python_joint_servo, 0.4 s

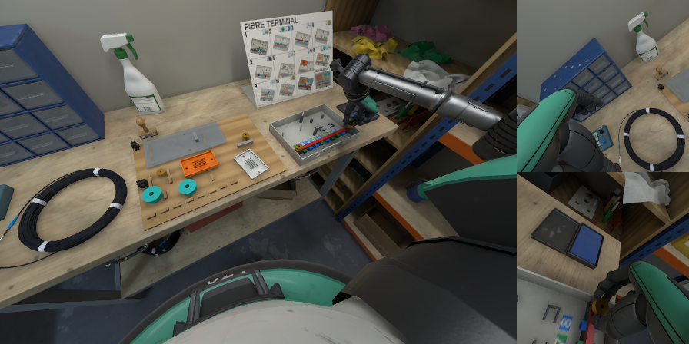R joints 64 69 -68 89 46 -97 109, 479 -505 955, 0 1 -100, -1 -100 -1, 19, tips 11 29 125, 23 63 125, 7 64 126, -9 40 62, -21 40 56. L joints 94 86 -41 117 89 -105 37, 361 378 1301, 0 -1 -100, -99 -16 0, 96, tips 15 12 123, 21 -106 124, 4 -106 125, -13 -107 122, -28 -104 102. Torso joints 318. Base. Head -18 52. Camera 94 -22 1364, 54 -19 -82, -30 -95 2
right.servo_j([1.118, 1.197, -1.180, 1.559, 0.795, -1.696, 1.903])
right.gripper.move(0.019)
right.move_thumb(0.011, 0.029, 0.125)
right.move_index(0.023, 0.063, 0.125)
right.move_middle(0.007, 0.064, 0.126)
right.move_ring(-0.009, 0.040, 0.062)
right.move_little(-0.021, 0.040, 0.056)
left.servo_j([1.644, 1.501, -0.722, 2.036, 1.552, -1.838, 0.639])
left.gripper.move(0.096)
left.move_thumb(0.015, 0.012, 0.123)
left.move_index(0.021, -0.106, 0.124)
left.move_middle(0.004, -0.106, 0.125)
left.move_ring(-0.013, -0.107, 0.122)
left.move_little(-0.028, -0.104, 0.102)
torso.move(0.318)
base.move(0.000, 0.000, 0.000)
head.move(-0.307, 0.906)

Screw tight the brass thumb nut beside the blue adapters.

right.servo_j([1.063, 1.359, -1.179, 1.719, 0.789, -1.391, 1.570])
right.gripper.move(0.024)
right.move_thumb(0.010, 0.026, 0.125)
right.move_index(0.023, 0.066, 0.125)
right.move_middle(0.007, 0.066, 0.126)
right.move_ring(-0.010, 0.040, 0.061)
right.move_little(-0.021, 0.039, 0.056)
left.servo_j([1.643, 1.502, -0.722, 2.035, 1.553, -1.838, 0.639])
